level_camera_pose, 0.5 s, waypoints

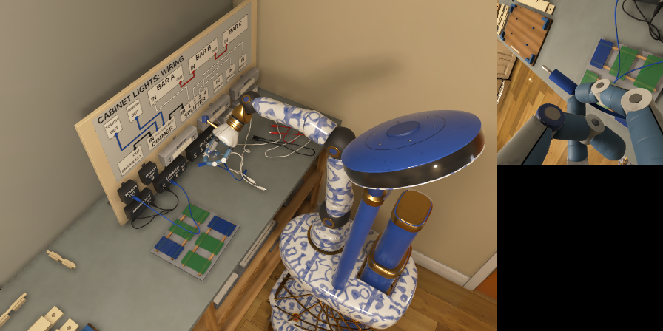R -146 1009 891, -60 65 -47, 39 75 53, 12, tips 0 28 100, 7 0 142, -7 0 142. Base. Camera 1360, 0 76 65, 100 0 0
R463752473440565453539575553012t500500500i500500500m500500500 B500500500

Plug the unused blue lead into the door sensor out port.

R469723465425550457536586537012i485497491m512500494
